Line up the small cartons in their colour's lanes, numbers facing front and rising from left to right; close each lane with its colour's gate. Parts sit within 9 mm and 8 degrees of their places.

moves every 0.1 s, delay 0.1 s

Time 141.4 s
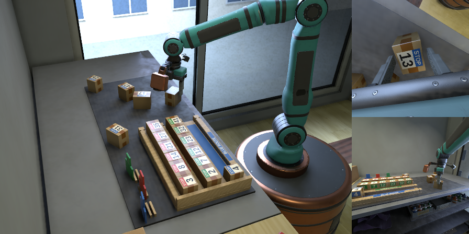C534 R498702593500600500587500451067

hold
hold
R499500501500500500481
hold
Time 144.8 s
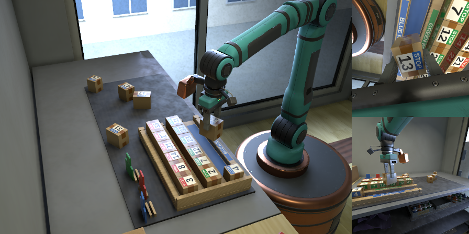C534 R534679493500600501425500434050

R520512443499531500497
R514522458499523499500
R509530472499516499500
R504528486
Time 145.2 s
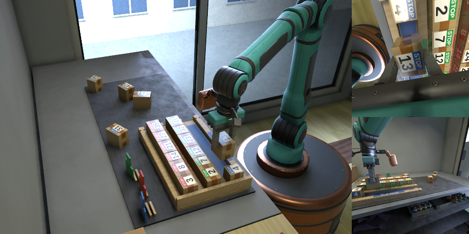C534 R540686476500600501408500461050

R501521495
R500511499500501500500
R499505501
hold
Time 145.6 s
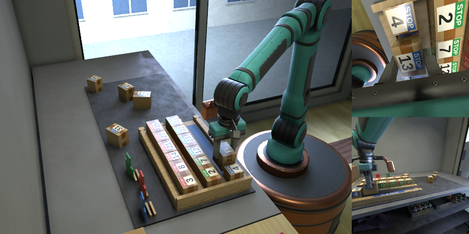C534 R541692474500600501407500464050

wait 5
R499499501
hold
hold
hold
R500504500
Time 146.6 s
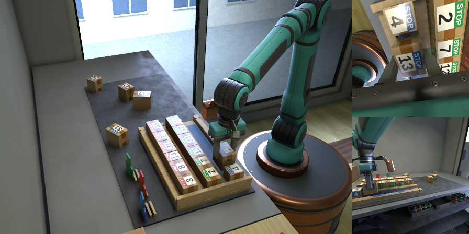C534 R540691474500600501407500464050

R501509498499499500500
R502516497
R502520496
R501518496
